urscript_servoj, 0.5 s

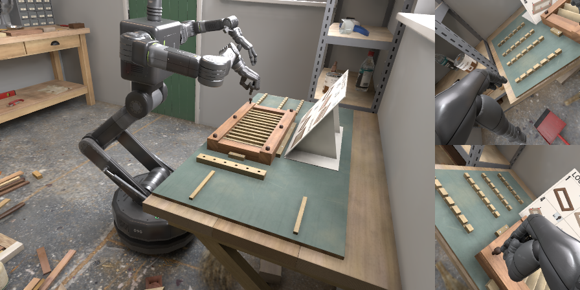R joints 87 9 -88 103 -138 83 -99, 468 103 895, 6 5 -100, 96 26 8, 0, tips 21 44 80, 18 46 124, 6 43 75, -10 40 66, -22 39 60. L joints 106 101 -88 124 87 -65 14, 373 416 972, 0 -1 -100, -98 19 0, 96, tips 15 13 123, 21 -105 124, 4 -106 125, -12 -106 122, -28 -104 102. Torso joints 239. Base. Camera 622 -1276 1333, -19 86 -47, 97 24 5
servoj([1.5195, 0.1566, -1.5341, 1.8039, -2.4093, 1.4487, -1.7251]) # right
rq_move(255) # right
set_thumb([0.021, 0.044, 0.080]) # right
set_index([0.018, 0.046, 0.124]) # right
set_middle([0.006, 0.043, 0.075]) # right
set_ring([-0.010, 0.040, 0.066]) # right
set_little([-0.022, 0.039, 0.060]) # right
servoj([1.8494, 1.7647, -1.5427, 2.1660, 1.5191, -1.1383, 0.2417]) # left
rq_move(0) # left
set_thumb([0.015, 0.013, 0.123]) # left
set_index([0.021, -0.105, 0.124]) # left
set_middle([0.004, -0.106, 0.125]) # left
set_ring([-0.012, -0.106, 0.122]) # left
set_little([-0.028, -0.104, 0.102]) # left
set_torso([0.239])
set_base([0.000, 0.000, 0.0000])

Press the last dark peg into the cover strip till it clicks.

servoj([1.5045, 0.1654, -1.5274, 1.8146, -2.4288, 1.4395, -1.7186]) # right
set_index([0.018, 0.048, 0.125]) # right
set_ring([-0.010, 0.040, 0.067]) # right
servoj([1.8510, 1.7650, -1.5407, 2.1661, 1.5205, -1.1408, 0.2414]) # left
set_ring([-0.012, -0.107, 0.122]) # left
set_base([0.000, 0.000, 0.0002])
